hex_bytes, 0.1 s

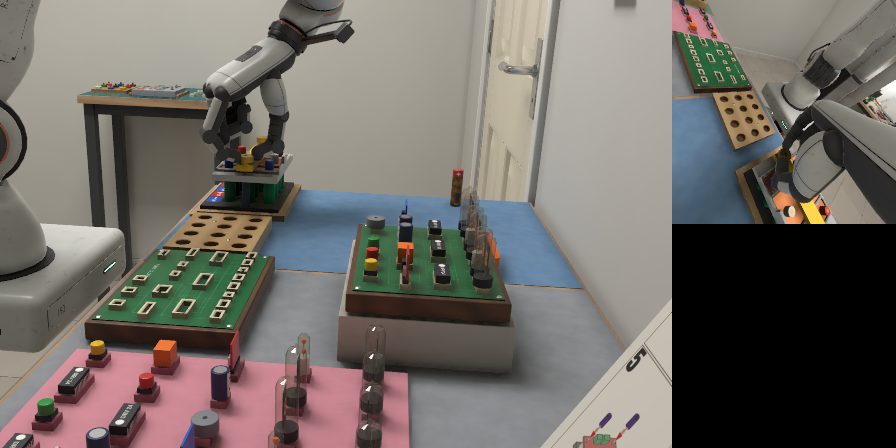R -134 250 1080, 0 100 0, -87 0 -49, 7, tips 24 46 154, 25 86 156, 9 64 89, -14 61 79, -31 60 72. Base. Camera 338, 1 31 95, 100 -4 0

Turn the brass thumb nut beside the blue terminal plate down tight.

8008018058057F387EFFF800800800800800800800800800800800800800800800800800800
